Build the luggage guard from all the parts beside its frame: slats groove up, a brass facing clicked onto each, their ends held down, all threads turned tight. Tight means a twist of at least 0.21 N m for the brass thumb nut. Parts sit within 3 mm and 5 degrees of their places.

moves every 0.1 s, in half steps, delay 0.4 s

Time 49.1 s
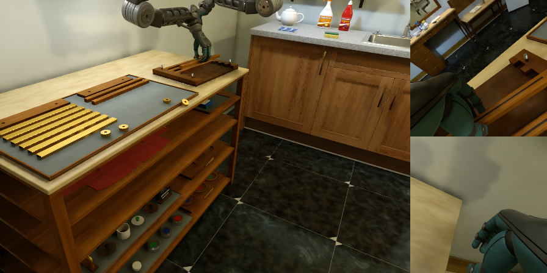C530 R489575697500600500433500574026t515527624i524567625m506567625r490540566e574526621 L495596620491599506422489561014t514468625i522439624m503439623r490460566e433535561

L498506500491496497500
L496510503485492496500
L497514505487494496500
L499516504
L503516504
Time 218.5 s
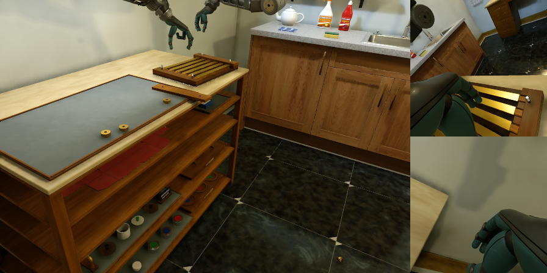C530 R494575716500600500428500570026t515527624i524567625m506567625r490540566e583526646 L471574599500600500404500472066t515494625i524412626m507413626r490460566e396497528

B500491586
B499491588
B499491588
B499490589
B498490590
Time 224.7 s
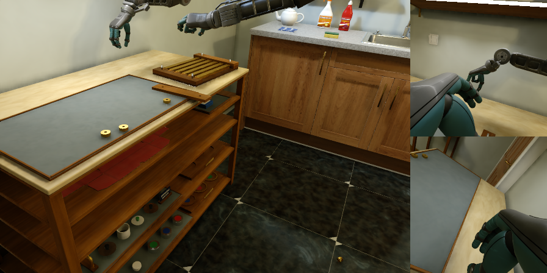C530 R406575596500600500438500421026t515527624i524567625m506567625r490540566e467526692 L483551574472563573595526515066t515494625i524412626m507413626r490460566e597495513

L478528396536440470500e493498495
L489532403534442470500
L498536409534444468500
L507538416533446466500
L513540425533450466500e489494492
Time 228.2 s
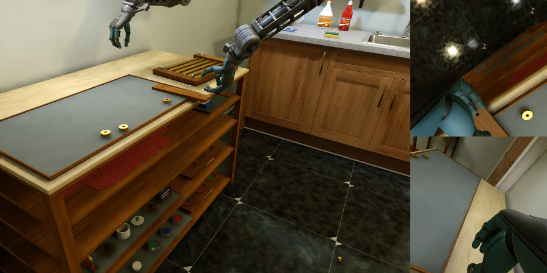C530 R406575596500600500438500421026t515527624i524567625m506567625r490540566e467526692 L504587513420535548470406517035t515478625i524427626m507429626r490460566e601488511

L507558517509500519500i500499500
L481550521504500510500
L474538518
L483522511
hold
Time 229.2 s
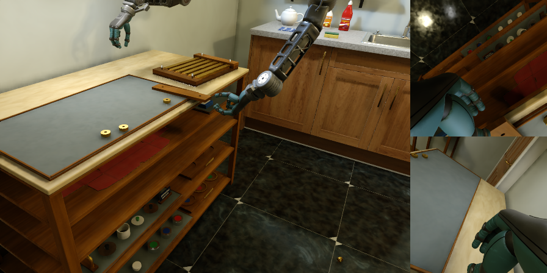C530 R406575596500600500438500421026t515527624i524567625m506567625r490540566e467526692 L515607517414503551497400502030t515476624i524431625m507431626r490460566e600509528

L471498507496500501500
L469498509
L469500511
L474500512
L476500514
L480502513
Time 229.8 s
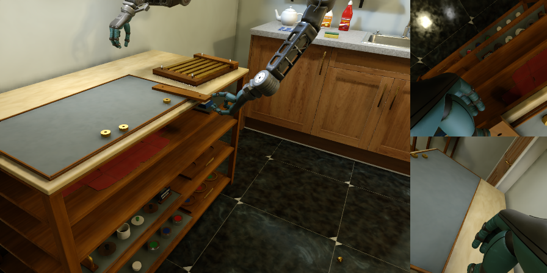C530 R406575596500600500438500421026t515527624i524567625m506567625r490540566e467526692 L511607518414504551497400503030t515476624i524431625m507431626r490460566e599510528

L479502511
L481500511
L487500506
hold
L500500500
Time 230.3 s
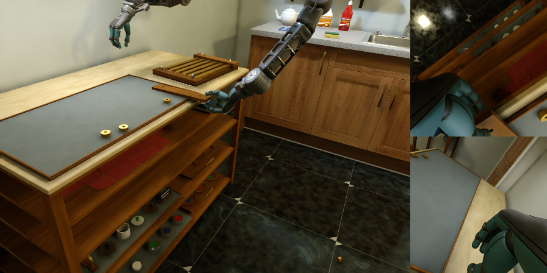C530 R406575596500600500438500421026t515527624i524567625m506567625r490540566e467526692 L504607521414504551497400503030t515476624i524431625m507431626r490460566e597512528

hold
Lt500497500i500503500m500503500
Lt500495500i500505500m500506500
Lt500495500i500505500m500506500
Lt500495500i500505500m500506500
Lt500496500i500505500m500506500
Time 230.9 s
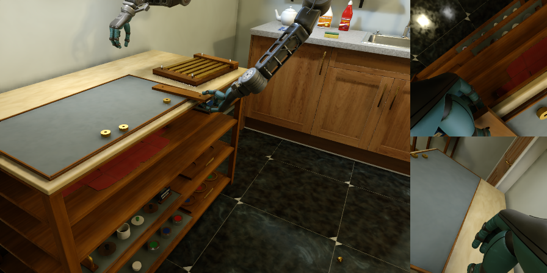C530 R406575596500600500438500421026t515527624i524567625m506567625r490540566e467526692 L502608523414504551497400503030t515476624i524431625m507431626r490460566e596512528

Lt500496500i500505500m500506500
Lt500496500i500506500m500506500
Lt500495500i500506500m500506500
Lt499500500i500506500m500501499
Lt500495499i499503499m499504498
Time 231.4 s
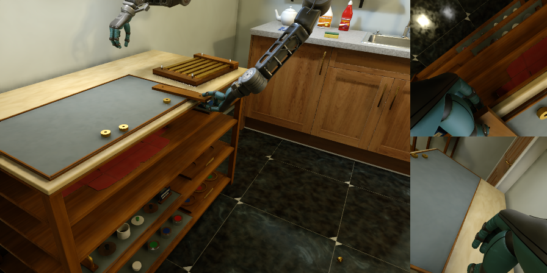C530 R406575596500600500438500421026t515527624i524567625m506567625r490540566e467526692 L502608523414504551497400503014t515468624i524439626m507441626r490460566e596512528

Lt502476490i498510495m498512493r500500498
Lt505459479i496517491m498520489r500500497
Lt507454472i495522488m498523486r500500497
Lt507456473r500500497
Lt507456473i495523488r500500497
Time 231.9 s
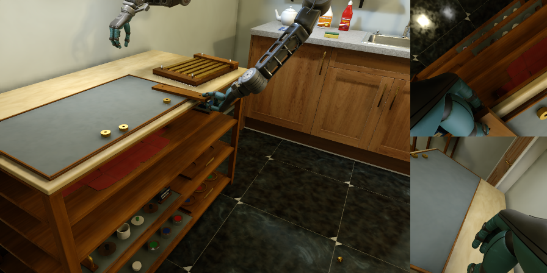C530 R406575596500600500438500421026t515527624i524567625m506567625r490540566e467526692 L502608523414504551497400503008t515468625i524444626m506444626r490460566e596512528

L500496500r500500497
L500492500r500499497
L500486500
L500484500
L500484500r500499498
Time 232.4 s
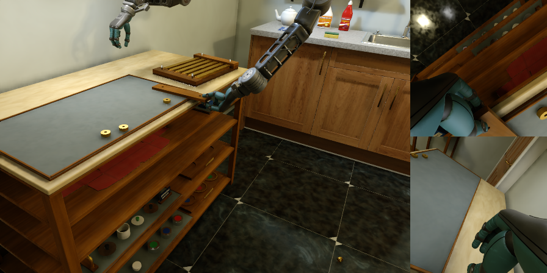C530 R406575596500600500438500421026t515527624i524567625m506567625r490540566e467526692 L502607523414504551497400503005t515465624i524444625m507444626r490460561e596512528

L500486498
L498490500500500502500
L500494500r500499499
hold
hold
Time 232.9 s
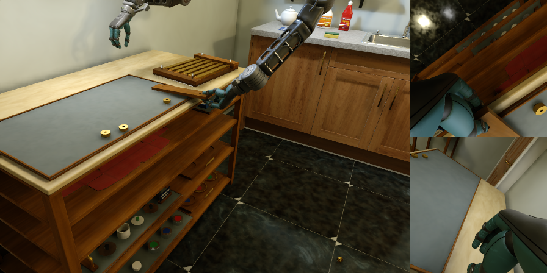C530 R406575596500600500438500421026t515527624i524567625m506567625r490540566e467526692 L502604523414504551497400504005t515465624i524444625m507444625r490458557e598510527

R516506501501498496500 L500488500
R537514502503494493500 L500474500
R561522503502492490500 L505454495e523464480
R575526502504490485500 L515442490500500498500
R583528503503488483500 L540442473497500494500
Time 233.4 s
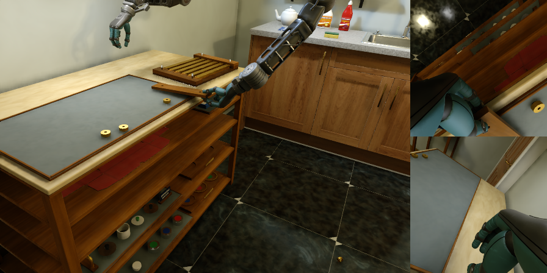C530 R406575596500600500438500421026t515527624i524567625m506567625r490540566e467526692 L502603523414504551498400504005t516465624i524444625m507444625r490457556e599509526

R584530505505488483500 L567452461495500491500
R586532507505488483500 L582460453494500489500
R586530505505488483500 L585464450494500489500
R584522509503490483500 L585466448494500489500
R585516513503490483500 L585466448494500487500
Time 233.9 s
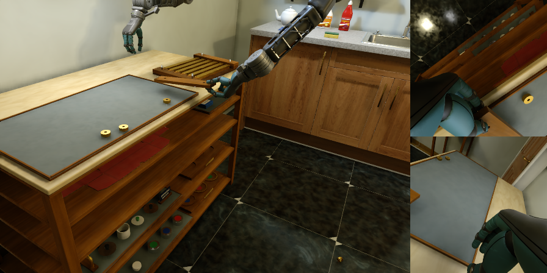C530 R424581597511599504446509416026t515527624i524567625m506567625r490540566e471524695 L507591519414508551494400506005t516465624i524444625m507445625r490457556e605499522

R586514517503490483500 L585464450494500487500
R586512517505490483500 L585466450494500487500
R586512517505490483500 L581468451494500489500
R585512515505490481500 L574468454494500487500
R586512517503490481500 L558474467491500481500
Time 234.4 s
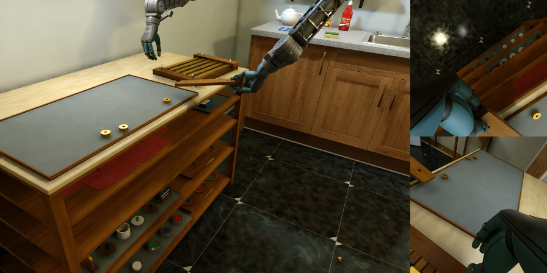C530 R447587600525596509456520412026t515527624i524567625m506567625r490540566e476521699 L530582506416521550482402512005t516465624i524444625m507445625r490457556e616482520

R586508519503490481500 L541480477486500478500
R584502521503490483500 L524488488486500474500
R585496523505490483500 L515492494486500472500
R585492525505492483500 L506494497484500472500
R585492527505492481500e523478515 L502496502484500472500
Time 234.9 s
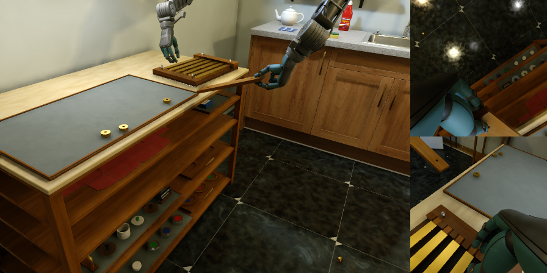C530 R470589604539591516468530410026t515527624i524567625m506567625r490540566e481517702 L548575495420537547468407519005t516465624i524444625m507445625r490457556e621467520

R583492528503492481500e522478513 L497498505484500472500
R583492526503490481500 L494498503484500472500
R583488526505490481500 L493500505484502472500
R581486528505492481500 L491500507484500472500
R582480530503494481500 L489502508484500472500
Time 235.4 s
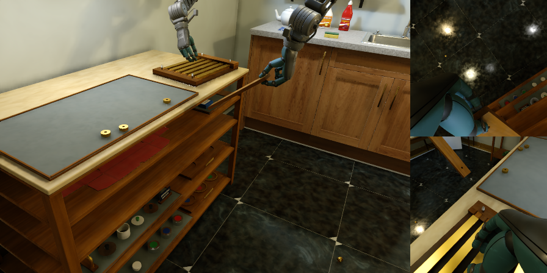C530 R492588611551583523481537409026t515527624i524567625m506567625r490540566e486513706 L552574494432562540446421531005t516465624i524444625m507445625r490457556e622460521

R578474530503492483500 L487502508484500472500
R577470528503492483500e479488520 L487504510484500472500
R575470529505492481500e445502521 L485504510484500472500
R574472533505492481500e432508517 L483504511484500472500
R574472531503494481500e457502511 L483504511484500472500
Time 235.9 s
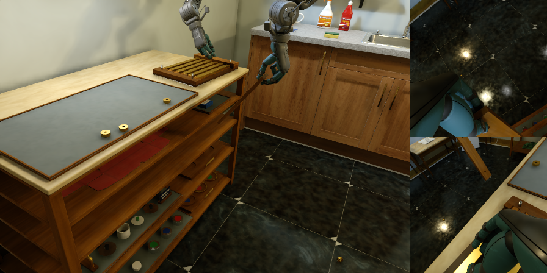C530 R514583619562573530494542410026t515527624i524567625m506567625r490540566e490507709 L551575496451582529429443541005t516465624i524444625m507445625r490457556e621463520

R565476524503494483500e473500506 L486504512483500470500e466558489
R547482519502496488500e476504502 L484506515483502470500
R522492509501498494500e480506499 L479506511484502472500
L482508513484500472500
L486506512486500476500
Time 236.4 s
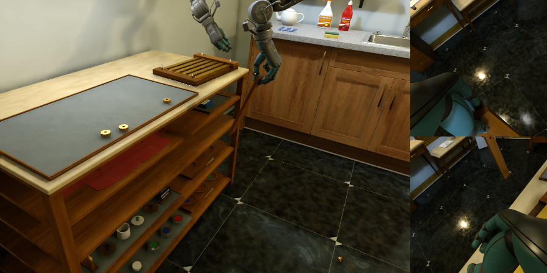C530 R534575627570561537507546411026t515527624i524567625m506567625r490540566e480506714 L548577498473595516418469548005t516465624i524444625m507445625r490457556e617476518

R500500500 L487504508489500481500
L493502505492500489500
hold
hold
hold
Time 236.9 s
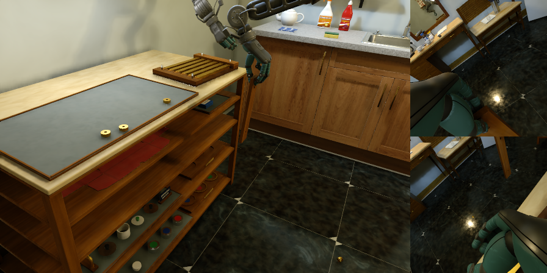C530 R538573629572558538510546412026t515527624i524567625m506567625r490540566e477507714 L544579500497600502414496550005t516465624i524444625m507445625r490457556e606491517

hold
B495499500
B485498500
B473496500
B462495500
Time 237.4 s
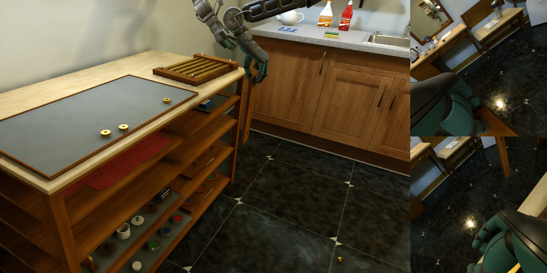C530 R538573629572558538510546412026t515527624i524567625m506567625r490540566e477507714 L544579501500600500414500550005t516465624i524444625m507445625r490457556e604494517

B453494500
B445492501
B438491501
B434491501
B431491500
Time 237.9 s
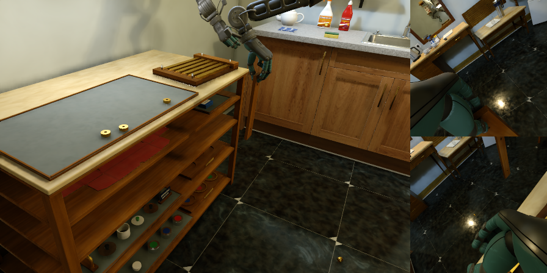C530 R544573639572558538510546412026t515527624i524567625m506567625r490540566e482507722 L550579511500600500414500550005t516465624i524444625m507445625r490457556e609494525

Lt505456473m497522487 B430490500
B431490500
B435491501
B440492501
B447493500
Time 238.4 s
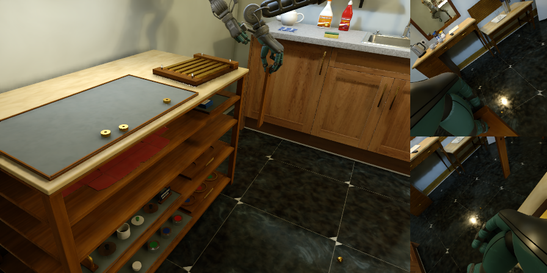C530 R561573668572558539510546412026t515527624i524567625m506567625r490540566e498507750 L567579540500600500413500550005t516465624i524444625m507445625r490457556e625494553

B454494500
B464495500
B474496500
B486498500
hold
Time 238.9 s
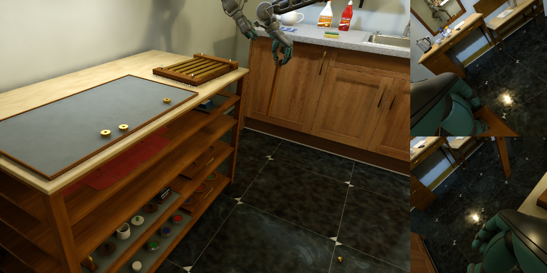C530 R578573696572558539510546412026t515527624i524567625m506567625r490540566e514507778 L584579568500600500413500550005t515465624i524444625m507444626r490457556e642494582

hold
hold
hold
hold
hold
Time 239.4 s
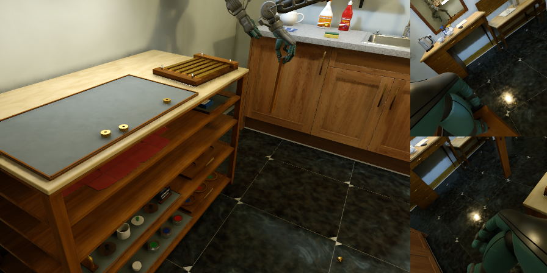C530 R582573704572558539510546412026t515527624i524567625m506567625r490540566e520507789 L589579576500600500413500550005t515465624i524444625m507444626r490457556e648494592

hold
R500502500 L500502500
R500508500e500508500 L500508500e500508500
R500516500e500516500 L500516500e500516500
R500524500e500524500 L500522500e500524500
R500528500e500530500 L500526500e502528500
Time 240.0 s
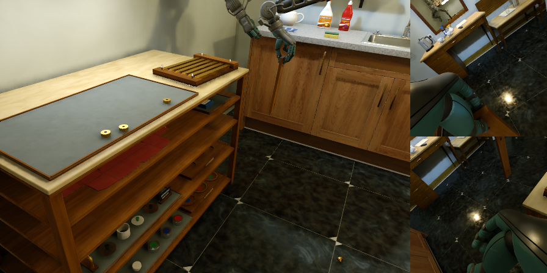C530 R582573703572558539510546412026t515527624i524567625m506567625r490540566e520507788 L588579576500600500413500550005t515465624i524444625m507444626r490457556e648494592

R500536500e500536500 L500534500e502536500
R500540500e500542500 L500540500e500540500
R500546500e500544498 L500548500e498544500
R500552500e499546496 L500552500e498548500
R500552500e500546498 L500550500e498546502
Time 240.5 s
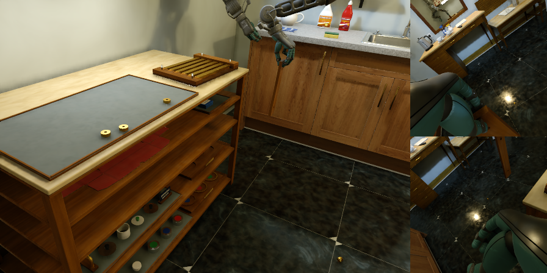C530 R582578704572558539510546412026t515527624i524567625m506567625r490540566e520511788 L588583576500600500413500550005t515465624i524444625m507444626r490457556e648499592

R500548500e500544498 L500546500e500544500
R500542500e500542500 L500542500e500542500
R500542500e500542500 L500540500e500542500
R500542500e500542500 L500540500e502542500
R500540500e500542500 L502540500e502540500
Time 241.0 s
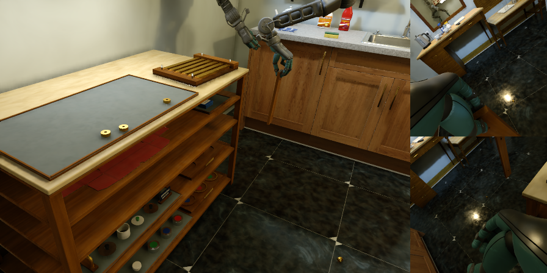C530 R582590704572558539510546412026t515527624i524567625m506567625r490540566e520523788 L588596576500600500413500550005t515465624i524444625m507444626r490457556e648510592

R500542498e500542500 L502542500e502542500
R500540500e500542500 L500540500e500542500
R500544500e500544500 L500542500e500544500
R500542500e500544500 L500540500e500542500
R500544500e500544500 L500544500e500544500
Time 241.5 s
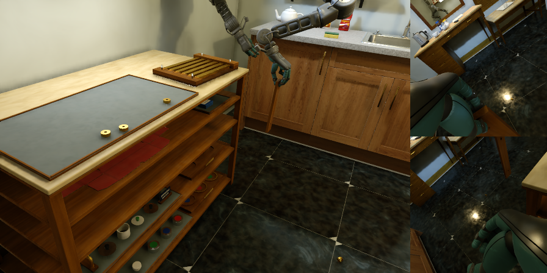C530 R582601704572558539510546412026t515527624i524567625m506567625r490540566e520534788 L588607576500600500413500550005t515465624i524444625m507444626r490457556e648521592

R500542500e500544500 L500542498e500544500
R500546500e500544500 L500546500e500546500
R500544500e500544500 L500544500t507456473m497523486e500544500
R500544500e500544500 L500542500e500542500
R500542500e500542500 L500540500e500542498
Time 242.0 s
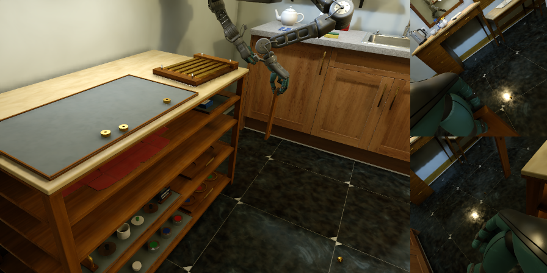C530 R582612703572558539510546412026t515527624i524567625m506567625r490540566e520545788 L589618576500600500413500550005t515465624i524444625m507444626r490457556e648532592

R500542500e500542500 L500540500e500542500
R500540500e500542500 L500540500e500542500
R500544500e500544500 L500544500e500544500
R500544500e500544500 L500544500e500544500
R500542500e500544500 L500542500e500542500
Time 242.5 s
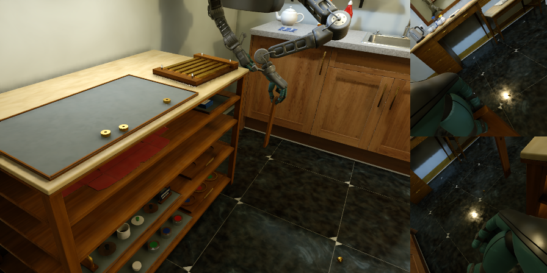C530 R582624704572558539510546412026t515527624i524567625m506567625r490540566e520557788 L588629576500600500413500550005t515465624i524444625m507444626r490457556e648544592

R500544500e500544500 L500542500e500542500
R500544500e500544500 L500542498e500542500
R500544500e500544500 L500544500e500544500
R500544500e500544500 L500544500e500544500
R500546500e500544500 L500544500e500544500
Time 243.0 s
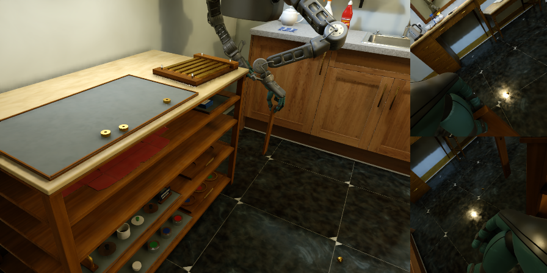C530 R582635703572558539510546412026t515527624i524567625m506567625r490540566e520568788 L588641576500600500413500550005t515465624i524444625m507444626r490457556e648555592

R500544500e500544500 L500544500e500544500
R500542498e500544500 L500542500e500544500
R500544500e500544500 L500544500e500544500
R500544500e500544500 L500544500e500544500
R500544500e500544500 L500544500e500544500
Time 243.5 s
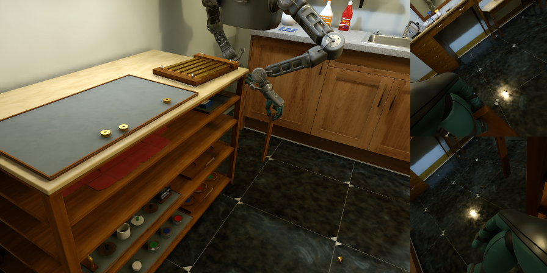C530 R582647704572558539510546412026t515527624i524567625m506567625r490540566e520579788 L588652576500600500413500550005t515465624i524444625m507444626r490457556e648566592

R500544500e500544500 L500542500e500544500
R500542500e500544500 L500542500e500542500
R500542500e500542500 L500542500e500542500
R500542500e500542500 L500540500e500542500
R500540500e502542502 L500538500e502540500
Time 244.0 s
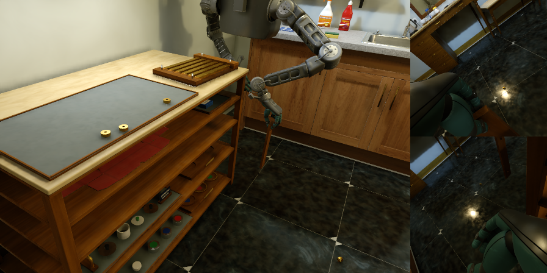C530 R582658704572558539510546412026t515527624i524567625m506567625r490540566e520591788 L588664576500600500413500550005t515465624i524444625m507444626r490457556e648578592

R500534500e503540504 L500532500e504538497
R500526500e503534504 L500526498e504532497
R500518500e500522502 L500518498e502522500
R500512500e500512500 L500512500e500512500
L500506500
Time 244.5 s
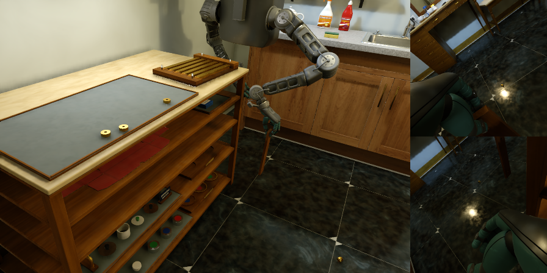C530 R582669704572558539510546412026t515527624i524567625m506567625r490540566e520602788 L588674576500600500413500550005t515465624i524444625m507444626r490457556e648589592

hold
hold
R500504498 L500504500
R500512498e500512498 L500512500e500512500
R500524500e500526500 L500524500e500526500
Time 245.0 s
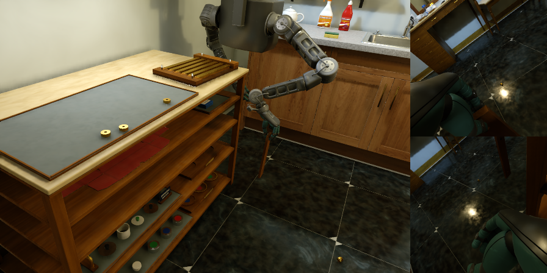C530 R582673704572558539510546412026t515527624i524567625m506567625r490540566e520607789 L589679576500600500413500550005t515465624i524444625m507444626r490457556e648594592

R500538500e500540500 L500538500e500540500
R500548502e500546500 L500548500e500546500
R500558500e497550496 L500556500e498552502
R500554500e498548498 L500552500e498548502
R500548500e500546498 L500548500e498546500
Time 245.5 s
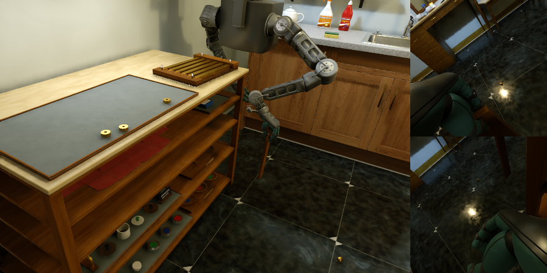C530 R582676703572558539510546412026t515527624i524567625m506567625r490540566e520609788 L588681576500600500413500550005t515465624i524444625m507444626r490457556e648596592

R500546500e500544500 L500544500e500544500
R500546500e500544500 L500544500e500544500
R500540500e500542500 L500540500e500542500
R500540500e500542500 L500540500e500542500
R500542500e500542500 L500540500e500542500
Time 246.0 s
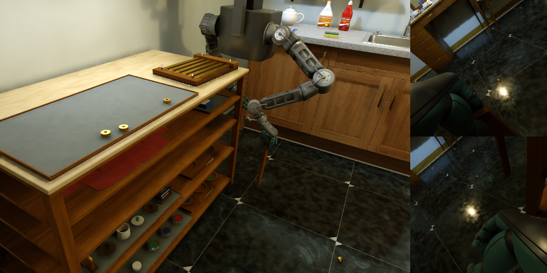C530 R582689704572558539510546412026t515527624i524567625m506567625r490540566e520621788 L588694576500600500413500550005t515465624i524444625m507444626r490457556e648609592

R500544500e500544500 L500544500e500542500
R500544498e500544500 L500544500e500542500
R500542498e500544500 L500542500e500542500
R500542500e500542500 L500540500e502542500
R500540500e500542502 L500538498e502540500
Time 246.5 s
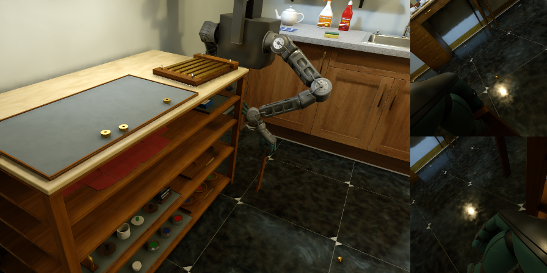C530 R582700704572558539510546412026t515527624i524567625m506567625r490540566e520633788 L588706576500600500413500550005t515465624i524444625m507444626r490457556e648620592

R500532500e503538504 L502532500e504536497
R500520500e503528504 L500518500e504526497
L500506500
hold
hold
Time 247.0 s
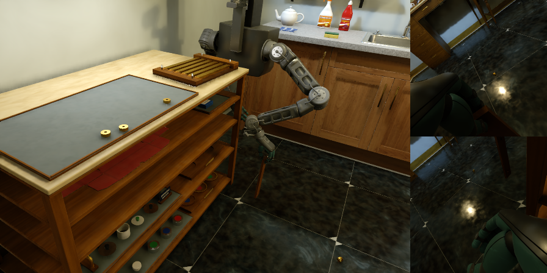C530 R582711703572558539510546412026t515527624i524567625m506567625r490540566e520644788 L588717576500600500413500550005t515465624i524444625m507444626r490457556e648631592

hold
hold
L507502495500502500500
L519504489498504498500
L539506480497506496500
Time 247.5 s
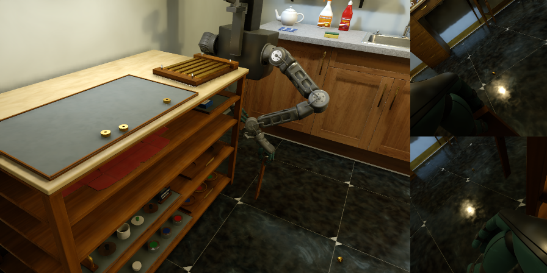C530 R582713703572558539510546412026t515527624i524567625m506567625r490540566e520647789 L588719576500600500413500550005t515465624i524444625m507444626r490457556e648634592

L556506471495508495500
R502500500 L571508463495510495500
L578510457495514495500
L584512457495514493500
L584510457493514493500
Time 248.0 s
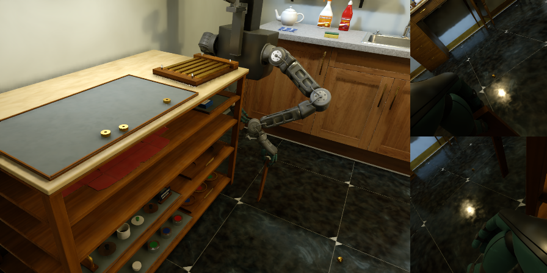C530 R582714704572558539510546412026t515527624i524567625m506567625r490540566e520647789 L594720573501600499415502553005t515465624i524444625m507444626r490457556e650632592

L582510457493514493500
L582510455493514495500
L582510455493514495500
L584510457493514493500
L584510457493514493500
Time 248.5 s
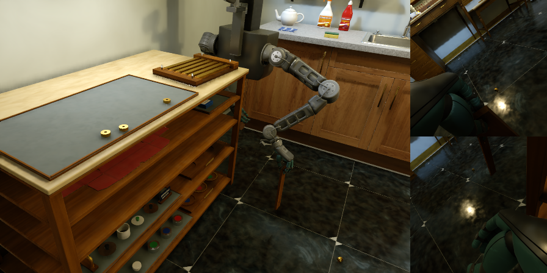C530 R582713703572558539510546412026t515527624i524567625m506567625r490540566e520647789 L615723562507600493422510562005t515465624i524444625m507444626r490457556e659621594

L582510457495514493500
L582510457495514493500
L582512457493514493500
L582510457493514493500
L580512457493514493500
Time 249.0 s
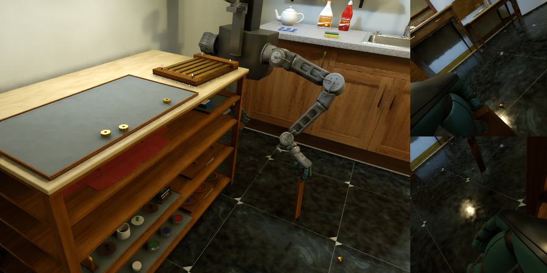C530 R582713704572558539510546412026t515527624i524567625m506567625r490540566e520647789 L636726550511598486431518570005t515464624i524444625m507444626r490457556e664612596

L574516456493512493500
L567522459491512493500
L557526461491512493500
L551530464491512493500
L543534465489510494500
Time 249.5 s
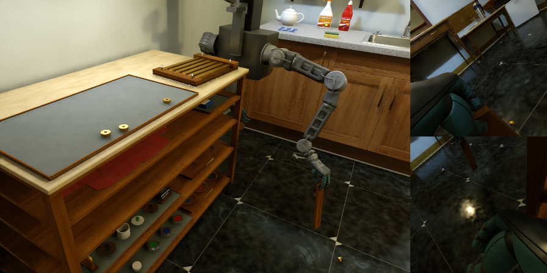C530 R582713704572558539510546412026t515527624i524567625m506567625r490540566e520647789 L657729538515597479442526577005t515464624i524444625m507444626r490457556e666609597

L537536466489510494500e480554501
L529538467489508494500e474558500
L523534468489508494500
L519530477491506495500
L514520486493504495500
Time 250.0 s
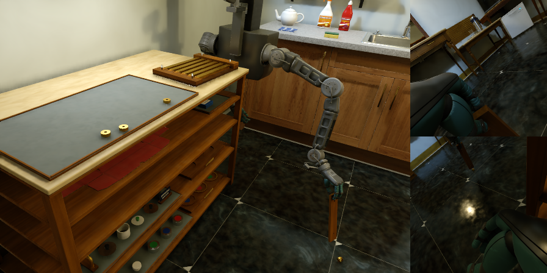C530 R582713703572558539510546412026t515527624i524567625m506567625r490540566e520647789 L671737528518593469452536580005t515464624i524444625m507444626r490457556e664618598

hold
L504502497
hold
hold
hold
